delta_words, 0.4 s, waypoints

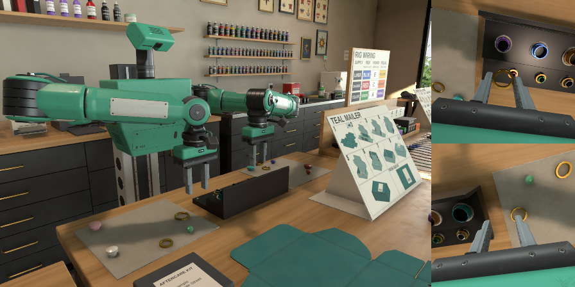R -56 299 732, 0 100 1, -77 1 -64, 42. L 138 294 941, 0 100 0, -77 0 -64, 37. Base. Camera 1250, 0 24 97, 100 2 0

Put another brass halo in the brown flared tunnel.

R left 64 down 33 near 123 tipaway 0 L left 62 up 9 near 114 tipaway 0 close 8 B500500500
